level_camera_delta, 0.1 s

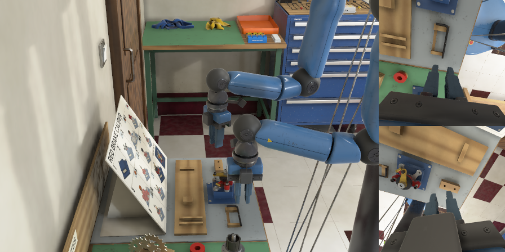R 85 739 1282, 0 100 0, -51 0 86, 20. L 145 767 1010, -1 100 -1, 100 1 2, 18. Base. Camera 881, 0 47 88, 100 1 0

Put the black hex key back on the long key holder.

R500500500 L499497498500500500500 B500500500
